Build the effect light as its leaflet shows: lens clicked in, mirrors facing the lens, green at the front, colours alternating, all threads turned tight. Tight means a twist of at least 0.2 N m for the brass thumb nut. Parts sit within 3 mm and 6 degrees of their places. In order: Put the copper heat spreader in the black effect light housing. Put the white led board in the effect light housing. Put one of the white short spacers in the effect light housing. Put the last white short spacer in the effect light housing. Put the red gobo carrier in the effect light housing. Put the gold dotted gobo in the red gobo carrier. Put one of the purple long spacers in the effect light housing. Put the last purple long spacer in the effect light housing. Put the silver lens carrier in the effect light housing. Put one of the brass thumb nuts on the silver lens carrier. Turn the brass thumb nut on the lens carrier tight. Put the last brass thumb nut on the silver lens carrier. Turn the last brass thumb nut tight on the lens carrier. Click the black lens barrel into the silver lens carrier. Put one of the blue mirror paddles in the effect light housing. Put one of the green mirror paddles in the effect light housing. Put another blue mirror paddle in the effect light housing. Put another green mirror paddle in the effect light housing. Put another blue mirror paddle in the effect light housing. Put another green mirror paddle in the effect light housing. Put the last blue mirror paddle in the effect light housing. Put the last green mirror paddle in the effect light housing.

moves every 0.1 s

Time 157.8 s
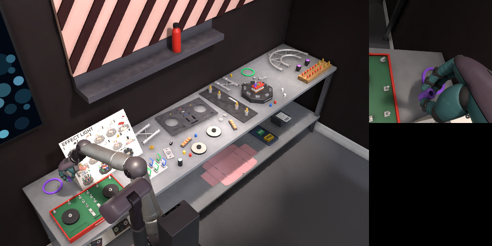C542 R351853540499600500400499496009t516534623i524557625m507558625r490543555l478542551e448781494

B500484500
B500478500
B500472500
B500467500
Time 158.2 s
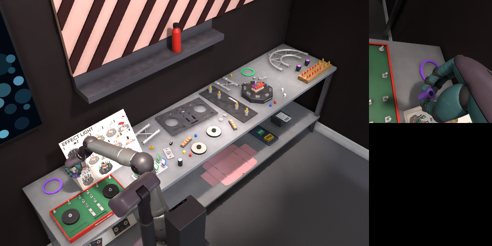C542 R358853547499600500400499496009t516534623i524557625m507558625r490543555l478542551e455781500

B501463500
B501458499
B500453499
B500449500
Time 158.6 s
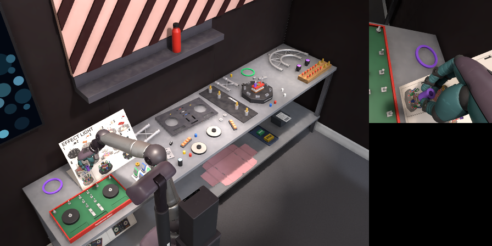C542 R372853559499600500400499496009t516534623i524557625m507558625r490543555l478542551e468781512

B501445500
B501441500
B500437499
B500435499
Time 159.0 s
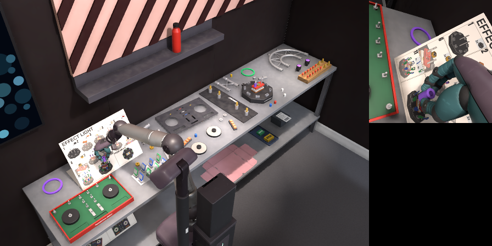C542 R392853577499600500400499496009t516534623i524557625m507558625r490543555l478542551e487781528

B501432500
B501430500
B501428500
Rt501511497m499493497 B500426499
